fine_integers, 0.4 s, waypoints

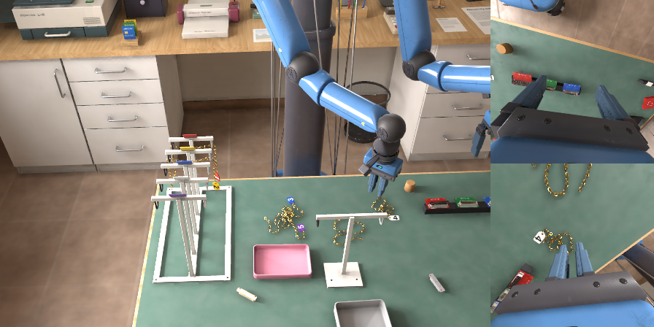R 499 104 61, -2 -1 -100, -65 -76 2, 17. L 465 432 154, 0 0 -100, 0 100 0, 94. Base. Camera 1489 -307 1055, -75 3 -66, 6 100 -3
49858,10374,6067,29323,-10764,-249,1747,46492,43235,15409,0,-31404,0,9400,0,0,0

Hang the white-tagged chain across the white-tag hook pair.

49642,10454,1107,29356,-11233,-65,1747,46426,43239,15446,0,-31413,1,9400,-5,11,3
